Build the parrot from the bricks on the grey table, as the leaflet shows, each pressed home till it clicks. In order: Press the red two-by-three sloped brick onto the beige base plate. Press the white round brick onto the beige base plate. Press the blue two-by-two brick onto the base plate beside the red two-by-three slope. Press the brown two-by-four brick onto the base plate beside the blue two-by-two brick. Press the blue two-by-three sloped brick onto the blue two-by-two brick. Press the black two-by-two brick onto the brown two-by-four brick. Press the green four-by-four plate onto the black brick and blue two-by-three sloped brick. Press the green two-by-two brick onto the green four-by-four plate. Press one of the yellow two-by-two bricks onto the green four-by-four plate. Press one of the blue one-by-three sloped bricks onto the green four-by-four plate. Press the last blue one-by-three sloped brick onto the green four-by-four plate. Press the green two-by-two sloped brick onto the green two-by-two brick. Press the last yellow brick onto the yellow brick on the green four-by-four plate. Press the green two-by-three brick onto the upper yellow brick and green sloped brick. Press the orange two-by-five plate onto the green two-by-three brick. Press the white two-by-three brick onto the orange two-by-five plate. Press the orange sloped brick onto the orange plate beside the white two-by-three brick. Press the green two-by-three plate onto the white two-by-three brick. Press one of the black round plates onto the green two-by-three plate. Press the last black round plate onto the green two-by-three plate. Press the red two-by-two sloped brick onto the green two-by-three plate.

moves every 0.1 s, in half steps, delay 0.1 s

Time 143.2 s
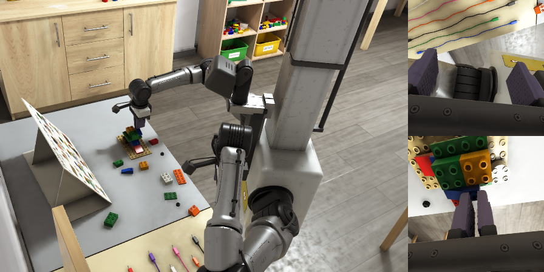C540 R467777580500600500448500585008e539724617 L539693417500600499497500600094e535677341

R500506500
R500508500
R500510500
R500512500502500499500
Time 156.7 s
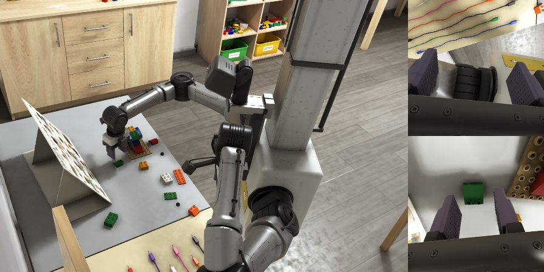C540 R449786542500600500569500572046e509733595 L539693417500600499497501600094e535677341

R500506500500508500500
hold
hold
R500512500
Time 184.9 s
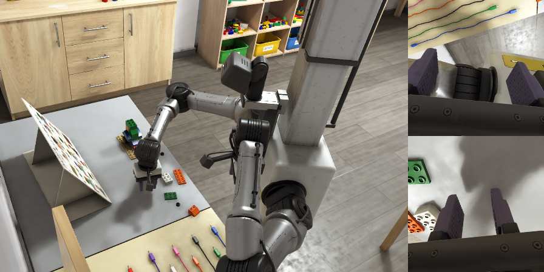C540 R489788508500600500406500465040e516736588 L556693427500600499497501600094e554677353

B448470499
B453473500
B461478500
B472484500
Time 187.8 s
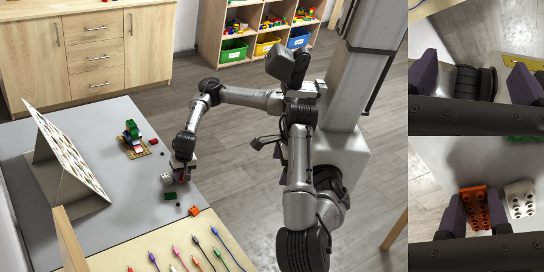C540 R515789525500600500406500465031e540736603 L583693443500600499497501600094e578677368

R438432556502492499500
R421438572500490500500
R411446580500490500500
R407452581500492500500
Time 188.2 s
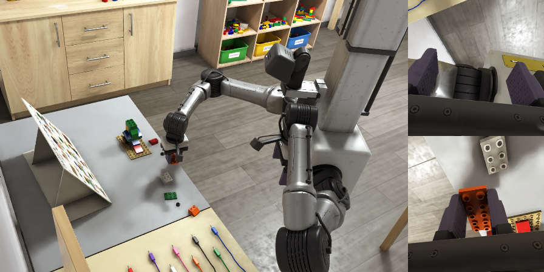C540 R501775537500600500409500459031e542728609 L583693443500600500497500600094e578677368

R408460583500492500500e505466513
R406464584501492502500
R404468585501490502500
R405472582501490502500
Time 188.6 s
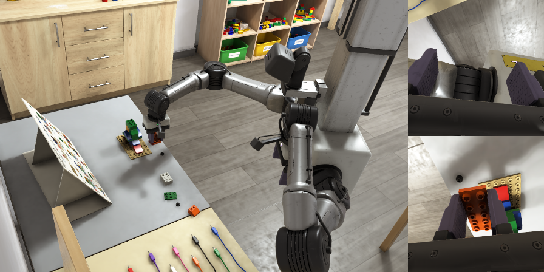C540 R481766555500600500411500454031e542722609 L583693443500600500497500600094e578677368

R412478577501492502500
R420484570501494502500
R436496555501494502500
R453504540503494501500
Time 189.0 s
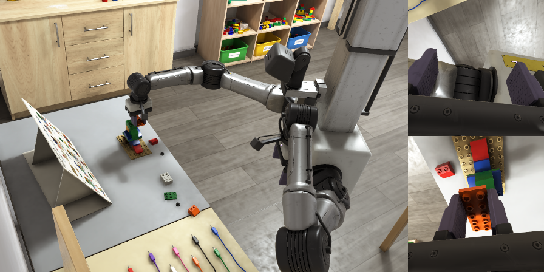C540 R464762571500600499414500449031e538720603 L583693443500600499497501600094e578677368

R476514520
R491520506
R500522500
R500518500
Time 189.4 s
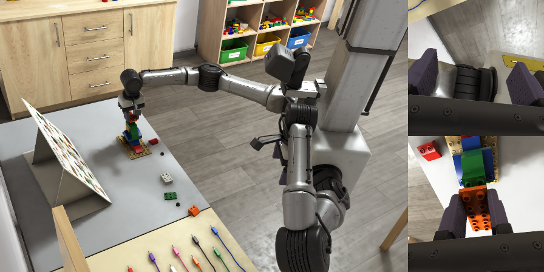C540 R459764575500600500415500447031e537721601 L583693443500600499497501600094e578677368

R500512500
R499508498
hold
hold
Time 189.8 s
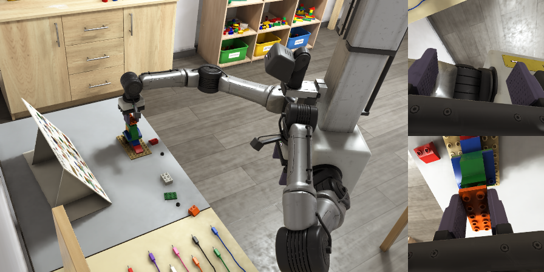C540 R459767575500600501415500447031e537722601 L583693443500600499497501600094e578677368

hold
R501502502
R501504502
R500508500
R500510500
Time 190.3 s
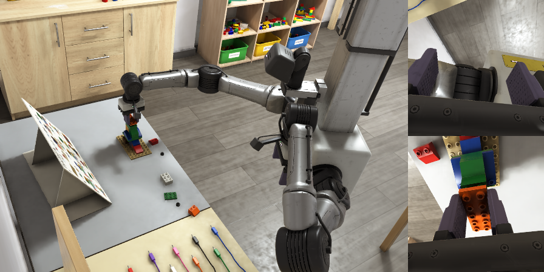C540 R459767575500600501415500447031e537722601 L583693443500600499497501600094e578677368

R500512500
R500518500
R502520499500502500500
R502526499
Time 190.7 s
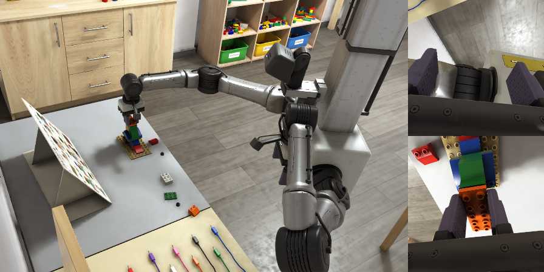C540 R459768575500600500415500447031e537723601 L583693443500600500497500600094e578677368

hold
R503522501
hold
R503522501500500500500
hold
R502520499500500500511
R502512499
R502504499
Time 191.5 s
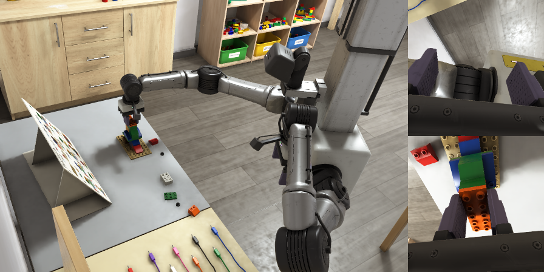C540 R459769575500600500415500447031e537723601 L582693443500600500497500600094e578677368

R502502499
hold
R501498502
hold
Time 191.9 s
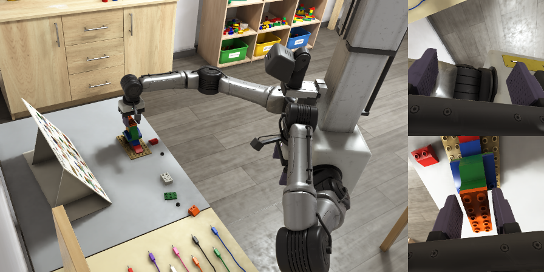C540 R459769575500600500415500447042e537723601 L583693443500600500497500600094e578677368

hold
hold
hold
hold
R500488500e498486501
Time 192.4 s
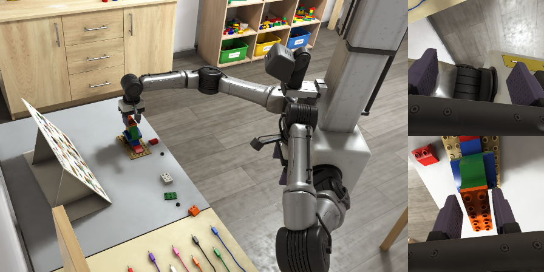C540 R459769575500600500415500447042e537723601 L583693443500600499497501600094e578677368

R502474495500500500504
R516462476
R537466453
R558486428
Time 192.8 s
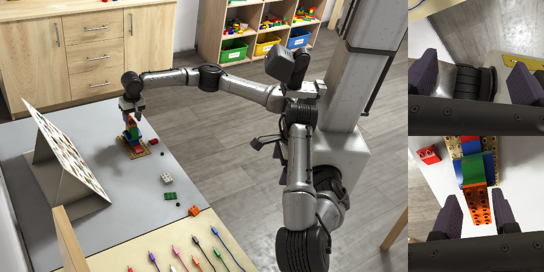C540 R462763572500600500415500447042e538720603 L583693443500600500497500600094e578677368

R570510415
R573528407
R573536407e503518501
R573542407e496522491
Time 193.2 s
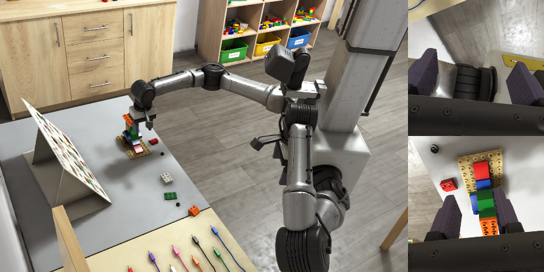C540 R476766554499600500415500447046e539723605 L583693443500600500497500600094e578677368

R572546409e495522487
R571554412
R569554413
R560556423
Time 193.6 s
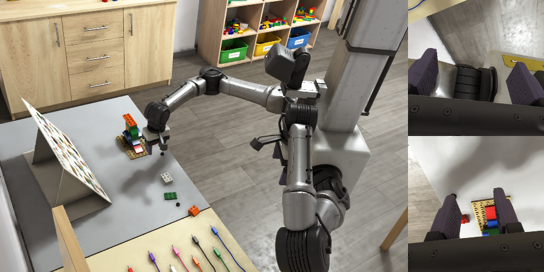C540 R491776535499600500415500447046e538729601 L583693443500600499497501600094e578677368

R552554435
R536548456
R522536474
R509520490
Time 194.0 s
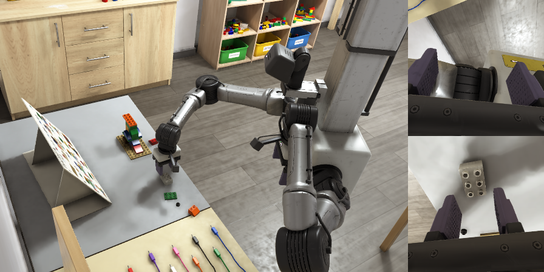C540 R501786523500600500415500447046e536735596 L583693443500600499497501600094e578677368

hold
R498500501500502500500
hold
hold
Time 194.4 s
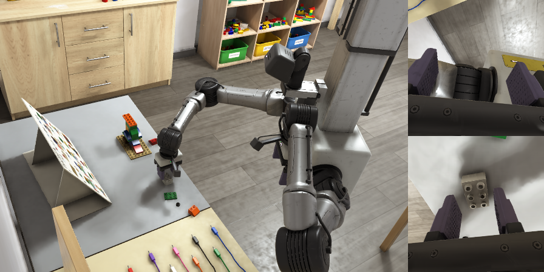C540 R501788522500600500415500448046e536736596 L583693443500600499497501600094e578677368

R500512500
R500524500
R500528500
R500524500500500500460
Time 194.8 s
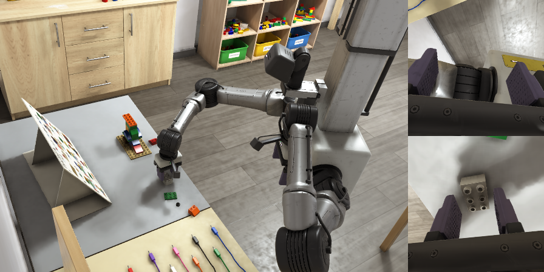C540 R501791522500600500415500448046e536738595 L583693443500600499497501600094e578677368

R500518500500500500460
R500512500500500500460
hold
R500502500500500500464
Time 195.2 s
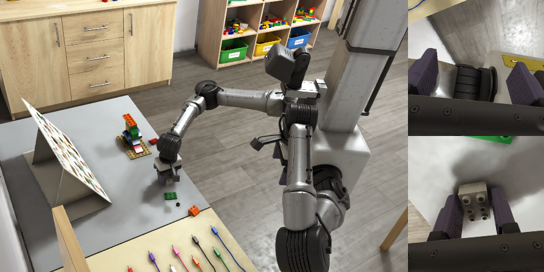C540 R501795522500600500414500448032e537739595 L583693443500600499497501600094e578677368

hold
hold
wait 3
R500486500
R497470503
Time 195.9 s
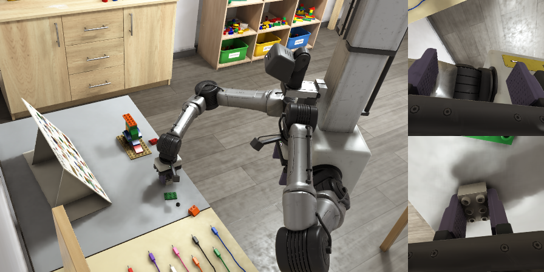C540 R501794522500600500414500448031e537739595 L583693443500600499497501600094e578677368

R482452520
R467444543
R450440565
R440440577e508456531
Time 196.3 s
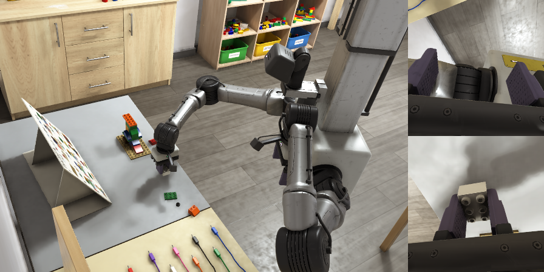C540 R495783530500600500415500448031e537733600 L583693443500600500497500600094e578677368

R433442582
R433446582
R432450585
R431452587
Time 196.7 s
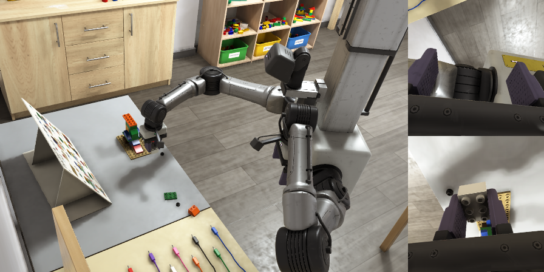C540 R481771548500600500415500448031e539725605 L583693443500600499497501600094e578677368

R431454587
R432456585
R436462579
R442470572
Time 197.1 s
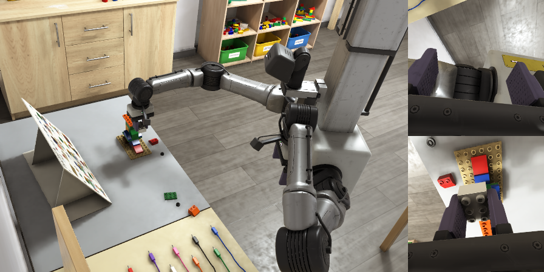C540 R467762566500600500414500448031e538720604 L583693443500600500497500600094e578677368

R454482557
R466494544
R481508523
R494518507
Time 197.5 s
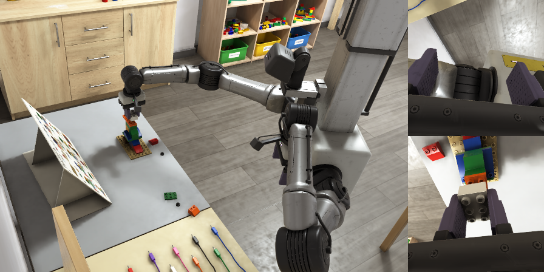C540 R459760576500600500414500448031e537719601 L583693443500600499497501600094e578677368

R499520498e503502501
R500516500
R500510500
R500508500
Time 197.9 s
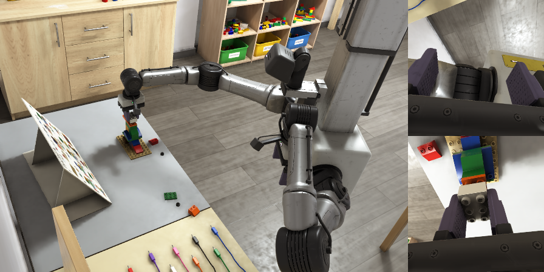C540 R459763576500600500414500448031e537720601 L583693443500600500497500600094e578677368

hold
hold
hold
R499502498500498500500
R499504498
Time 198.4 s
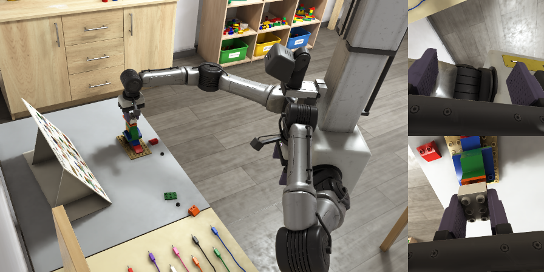C540 R459764575500600500415500448031e537720601 L583693443500600500497500600094e578677368

R499508498
R500510500
R500512500
R501516502
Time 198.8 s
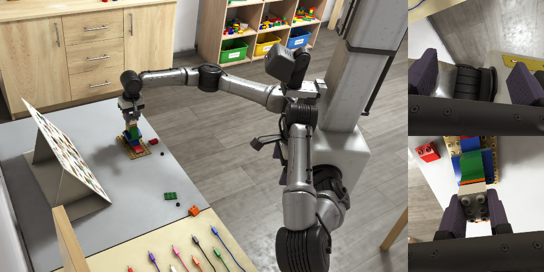C540 R459765575500600500415500447031e537721601 L583693443500600500497500600094e578677368

R500520500
R501526502
R503524501
hold
